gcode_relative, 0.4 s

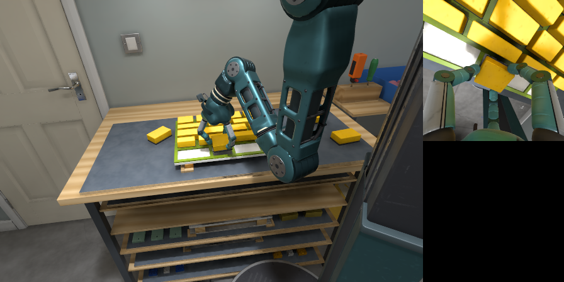R 332 -114 980, 4 -18 -98, -81 -58 7, 59, tips 0 -37 153, 33 19 153, -33 19 153. Base. Camera 12 450 1404, 44 -70 -55, -86 -50 -5

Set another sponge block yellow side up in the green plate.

G91 G1 X-2.1 Y0.3 Z-8.2 A0.5 B-0.3 C-0.1 S44.5
